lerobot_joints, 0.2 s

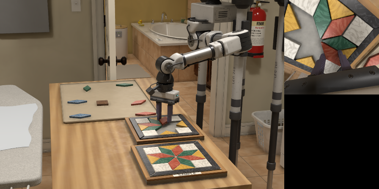R joints -90 99 100 98 82 78 -38, 629 352 36, 1 0 -100, 52 -85 0, 37. Torso joints 654. Base. Camera 1436 1832 655, -41 -86 -29, -90 43 0
{"j1.pos": -90.3, "j2.pos": 99.4, "j3.pos": 100.4, "j4.pos": 98.3, "j5.pos": 82.0, "j6.pos": 78.1, "j7.pos": -37.9, "grip.pos": 34, "t1.pos": 653.9, "forward.pos": 0.0, "left.pos": 0.0, "turn_left.pos": 0.0}

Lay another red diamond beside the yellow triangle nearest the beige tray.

{"j1.pos": -90.3, "j2.pos": 99.4, "j3.pos": 100.4, "j4.pos": 98.4, "j5.pos": 82.0, "j6.pos": 78.1, "j7.pos": -38.0, "grip.pos": 47, "t1.pos": 653.9, "forward.pos": 0.0, "left.pos": 0.0, "turn_left.pos": 0.0}
